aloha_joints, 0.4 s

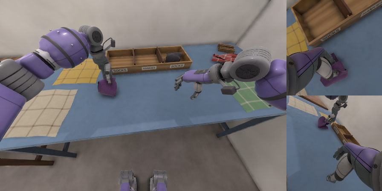R joints 78 70 -50 126 75 -60 5, 451 -191 102, 0 0 -100, 70 72 0, 62, tips 15 8 125, 21 86 125, 4 86 126, -13 86 122. L joints 104 33 -71 66 78 -98 43, 553 186 65, -68 -14 -72, -71 -15 69, 7, tips 16 -38 123, 21 -60 125, 4 -59 124, -12 -56 122. Torso joints 361. Base. Head 0 54. Camera 179 0 451, 59 0 -81, 0 -100 0
[1.823, 0.567, -1.243, 1.154, 1.361, -1.706, 0.753, 0.07, 0.016, -0.038, 0.123, 0.021, -0.060, 0.125, 0.004, -0.059, 0.124, -0.012, -0.056, 0.122, 1.353, 1.220, -0.864, 2.197, 1.309, -1.051, 0.085, 0.65, 0.015, 0.008, 0.125, 0.021, 0.086, 0.125, 0.004, 0.086, 0.126, -0.013, 0.086, 0.122, 0.361, 0.000, 0.000, 0.000, -0.001, 0.943]

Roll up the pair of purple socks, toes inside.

[1.859, 0.381, -1.258, 0.702, 1.391, -1.760, 0.547, 0.00, 0.017, -0.049, 0.119, 0.020, -0.054, 0.123, 0.004, -0.056, 0.123, -0.012, -0.056, 0.122, 1.353, 1.220, -0.864, 2.197, 1.310, -1.050, 0.084, 0.65, 0.015, 0.008, 0.125, 0.021, 0.086, 0.125, 0.004, 0.086, 0.126, -0.013, 0.086, 0.122, 0.361, 0.000, 0.000, 0.000, -0.002, 0.942]
